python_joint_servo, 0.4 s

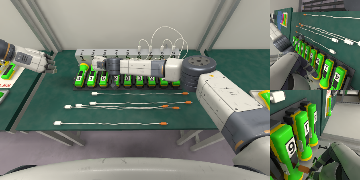R joints 74 -1 -99 68 23 -30 -2, 660 188 96, 81 -1 -59, -1 100 -3, 0, tips 15 42 124, 17 51 125, 7 44 69, -10 40 61, -21 40 55. L joints 98 84 -99 104 119 -60 -109, 509 376 216, 60 1 -80, 28 93 22, 14, tips 14 -26 124, 15 -67 125, 6 -44 74, -10 -40 66, -21 -39 59. Torso joints 705. Base. Head 0 55. Camera 122 0 605, 57 0 -82, 0 -100 0
right.servo_j([1.289, -0.011, -1.725, 1.185, 0.409, -0.530, -0.040])
right.gripper.move(0.000)
right.move_thumb(0.015, 0.042, 0.124)
right.move_index(0.017, 0.051, 0.125)
right.move_middle(0.007, 0.044, 0.069)
right.move_ring(-0.010, 0.040, 0.061)
right.move_little(-0.021, 0.040, 0.055)
left.servo_j([1.707, 1.458, -1.722, 1.820, 2.075, -1.050, -1.909])
left.gripper.move(0.014)
left.move_thumb(0.014, -0.026, 0.124)
left.move_index(0.015, -0.067, 0.125)
left.move_middle(0.006, -0.044, 0.074)
left.move_ring(-0.010, -0.040, 0.066)
left.move_little(-0.021, -0.039, 0.059)
torso.move(0.705)
base.move(0.000, 0.000, 0.000)
head.move(0.001, 0.961)

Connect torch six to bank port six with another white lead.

right.servo_j([1.268, -0.006, -1.745, 1.164, 0.372, -0.500, -0.009])
right.move_thumb(0.017, 0.060, 0.117)
right.move_index(0.020, 0.033, 0.117)
right.move_middle(0.007, 0.044, 0.064)
right.move_ring(-0.010, 0.041, 0.057)
right.move_little(-0.021, 0.041, 0.052)
left.servo_j([1.706, 1.453, -1.723, 1.814, 2.077, -1.051, -1.911])
left.move_thumb(0.015, -0.027, 0.124)
left.move_index(0.015, -0.066, 0.125)
left.move_ring(-0.010, -0.040, 0.067)
